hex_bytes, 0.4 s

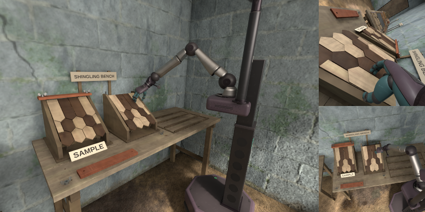R -162 272 1255, -29 91 29, -71 0 -70, 63, tips 15 8 124, 23 86 125, 7 86 126, -10 40 64, -22 39 58. Base. Camera 1264, 1 25 97, 100 -4 0

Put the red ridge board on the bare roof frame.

8117FD7C18008008005928008008008008008008008008007FE80280F7FC80380E800800800
